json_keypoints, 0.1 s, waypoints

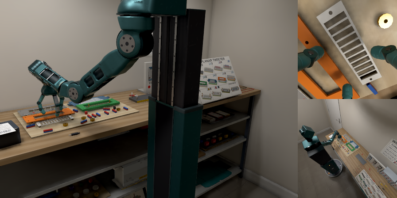R 248 -503 66, 0 1 -100, 85 53 0, 82, tips 0 -49 152, 43 25 152, -42 24 153. Base. Camera 564 735 503, -57 -77 -29, -80 59 2
{"arm": {"points": [249.0, -504.5, 186.4, 205.4, -530.0, 66.3, 291.6, -476.3, 66.5], "thumb": [0.0, -49.2, 152.1], "index": [42.5, 24.6, 152.2], "middle": [-42.4, 24.5, 152.6]}, "base": [0.0, 0.0, 0.000]}

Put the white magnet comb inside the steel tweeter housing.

{"arm": {"points": [251.4, -501.0, 160.2, 207.7, -526.6, 40.1, 294.6, -473.5, 40.3], "thumb": [0.0, -49.4, 152.1], "index": [42.7, 24.9, 152.2], "middle": [-42.5, 24.8, 152.6]}, "base": [0.1, 0.0, 0.000]}
